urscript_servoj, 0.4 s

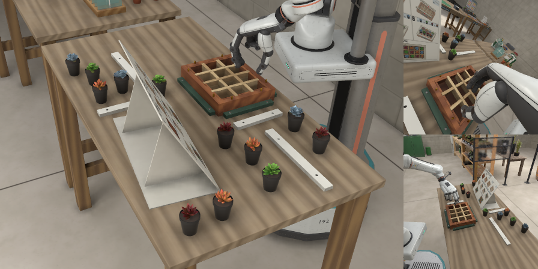R joints -64 10 109 -67 92 94, 395 350 124, 6 -2 -100, 73 -68 6, 52, tips 21 30 176, 33 103 178, 9 103 178, -14 58 92, -31 56 83. Torso joints 457. Base. Camera 749 1746 914, -11 -79 -60, -99 13 1
servoj([-1.1189, 0.1686, 1.9027, -1.1740, 1.6128, 1.6462])
rq_move(158)
set_thumb([0.021, 0.030, 0.176])
set_index([0.033, 0.103, 0.178])
set_middle([0.009, 0.103, 0.178])
set_ring([-0.014, 0.058, 0.092])
set_little([-0.031, 0.056, 0.083])
set_torso([0.457])
set_base([0.000, 0.000, 0.0000])

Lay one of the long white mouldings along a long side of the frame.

servoj([-1.2068, 0.2271, 1.8000, -1.1597, 1.4900, 1.5041])
set_index([0.033, 0.102, 0.178])
set_ring([-0.014, 0.057, 0.094])
set_little([-0.030, 0.056, 0.084])
